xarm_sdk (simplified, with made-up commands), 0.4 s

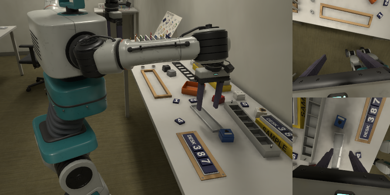R 512 -252 83, -1 0 -100, -96 27 1, 66. L 337 284 244, 0 0 -100, 0 -100 0, 128. Base. Camera -151 -855 568, 46 76 -46, 86 -51 0
right.set_servo_cartesian([512.2, -251.6, 82.7, 179.5, -0.2, -105.7])
right.set_gripper_position(436)
left.set_servo_cartesian([337.1, 283.7, 244.5, -179.9, -0.1, 0.0])
left.set_gripper_position(850)
base.move(0.0, 0.0, 0.0)

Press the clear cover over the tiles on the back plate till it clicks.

right.set_servo_cartesian([537.9, -225.6, 53.4, 180.0, 0.2, -105.2])
left.set_servo_cartesian([337.1, 283.5, 244.3, -180.0, 0.0, 0.0])
base.move(0.1, 0.0, 0.0)
